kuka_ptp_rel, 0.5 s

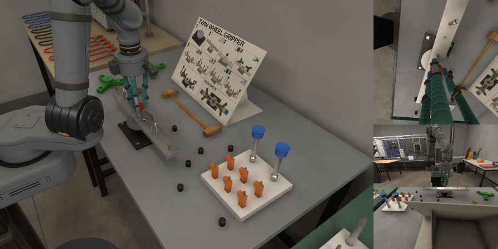R joints 37 -73 11 123 -16 55 -127, 412 70 963, 0 -2 -100, 50 87 -2, 34. Torso joints 742. Base. Camera 106 -686 1523, 43 65 -63, 83 -56 0

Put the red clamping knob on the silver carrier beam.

PTP_REL {A1 0.26, A2 -0.39, A3 1.51, A4 1.21, A5 0.88, A6 -3.21, A7 1.16}
GRIP(22.3)
